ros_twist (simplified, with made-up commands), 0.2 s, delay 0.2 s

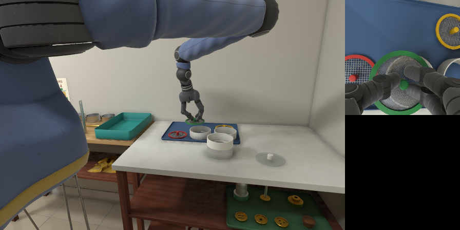R 893 -172 118, 32 -9 -94, 21 -97 16, 6, tips 0 -14 175, 15 12 176, -15 17 178. Base. Camera -154 -566 461, 86 43 -28, 44 -90 -4

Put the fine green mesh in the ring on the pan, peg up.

twist: {linear: {x: -0.141, y: -0.165, z: 0.021}, angular: {x: 0.01, y: -0.01, z: -0.19}}
gripper: {position: 0.000}
thumb: {thumb_x: 0.000, thumb_y: 0.000, thumb_z: 0.000}
index: {index_x: 0.000, index_y: -0.006, index_z: 0.003}
middle: {middle_x: 0.000, middle_y: -0.005, middle_z: 0.000}
cmd_vel: {linear: {x: 0.000, y: 0.000}, angular: {z: 0.00}}
